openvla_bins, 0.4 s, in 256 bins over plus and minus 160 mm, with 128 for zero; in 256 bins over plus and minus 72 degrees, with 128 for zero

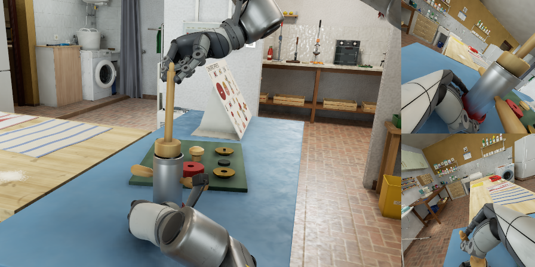R -55 -110 680, -41 77 -49, -86 -13 50, 5, tips 16 34 134, 18 60 136, 7 49 67, -11 47 60. L -74 157 732, 20 14 97, 98 6 -21, 45, tips 12 -9 134, 16 -91 136, 7 -48 67, -11 -47 60. Base. Camera 381, 4 -96 -27

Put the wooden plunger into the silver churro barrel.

128 134 130 128 128 128 0 128 128 128 128 128 128 128 128 128 128 128 128 128 128 128 128 128 128 74 128 128 128 128 128 128 128 128 128 128 128 128 128 128 128
